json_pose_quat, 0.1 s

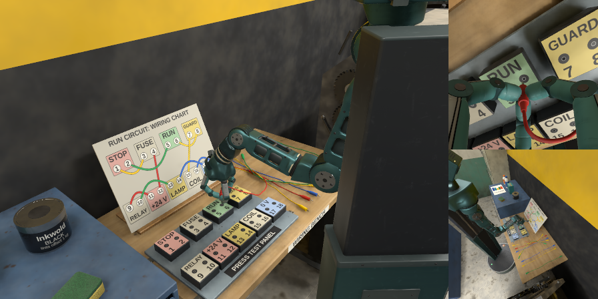R 257 359 69, 0 0 -100, -19 -98 0, 6, tips 0 -12 136, 10 6 137, -9 5 137. Base. Camera -655 310 757, 87 3 -48, 1 -100 -4
{"arm": {"position": [0.257, 0.359, 0.069], "rotation": [0.001, -0.996, 0.095, -0.002], "gripper": 0.006, "thumb": [0.000, -0.012, 0.136], "index": [0.010, 0.006, 0.137], "middle": [-0.009, 0.005, 0.137]}, "base": [0.000, 0.000, 0.000]}

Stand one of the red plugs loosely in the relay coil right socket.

{"arm": {"position": [0.258, 0.358, 0.075], "rotation": [0.001, -0.995, 0.095, -0.001], "gripper": 0.005, "thumb": [0.000, 0.003, 0.123], "index": [-0.013, -0.007, 0.113], "middle": [0.014, -0.007, 0.114]}}
